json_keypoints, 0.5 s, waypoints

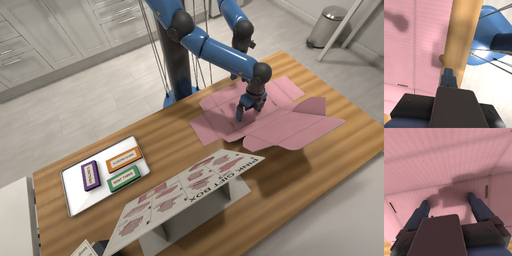R 529 56 16, 7 0 -100, -4 -100 0, 94. L 328 116 36, 6 -7 -100, -100 2 -7, 0. Base. Camera 811 -344 692, -45 19 -87, 49 87 -6
{"right": {"points": [521.3, 55.8, 135.4, 531.4, 112.5, 15.7, 527.5, -1.4, 15.6]}, "left": {"points": [319.8, 125.2, 155.9, 317.6, 116.5, 35.8, 337.5, 116.0, 37.2]}, "base": [0.0, 0.0, 0.000]}

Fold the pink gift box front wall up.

{"right": {"points": [518.3, 54.3, 126.6, 528.2, 111.1, 6.9, 524.4, -2.8, 6.8]}, "left": {"points": [315.3, 115.3, 149.4, 305.4, 115.5, 29.4, 325.3, 115.3, 29.5]}, "base": [0.2, 0.0, 0.000]}
